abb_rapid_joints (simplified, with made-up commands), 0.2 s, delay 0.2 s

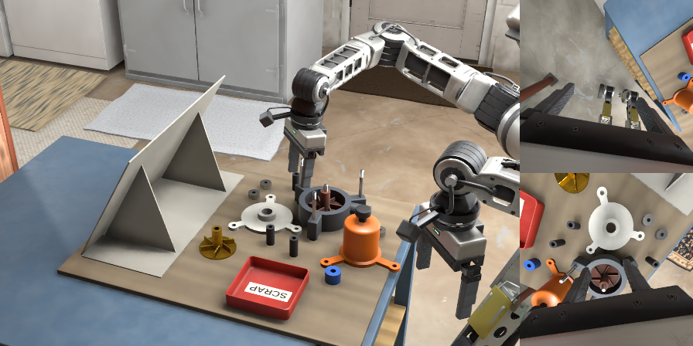R joints 119 59 -114 98 -79 84 33, 469 -314 131, 10 0 -100, 5 -100 0, 58. L joints 128 44 -108 95 117 -97 49, 434 213 233, 0 0 -100, 0 -100 0, 110. Torso joints 349. Base. Camera 949 947 963, -25 -81 -52, -95 30 -1
T_ROB_R: MoveAbsJ [119.0,58.7,-114.3,97.7,-78.7,84.4,32.9], v10, fine, tool0;
T_ROB_R: g_MoveTo 58.3;
T_ROB_L: MoveAbsJ [128.2,44.0,-108.2,95.5,117.5,-96.8,48.8], v10, fine, tool0;
T_ROB_L: g_MoveTo 110.0;
Set_torso [349.1];
Set_base [0.0,0.0,0.0];

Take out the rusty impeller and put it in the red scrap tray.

T_ROB_R: MoveAbsJ [124.6,64.8,-113.7,112.9,-82.0,87.1,59.7], v400, fine, tool0;
Set_base [0.1,0.0,0.0];
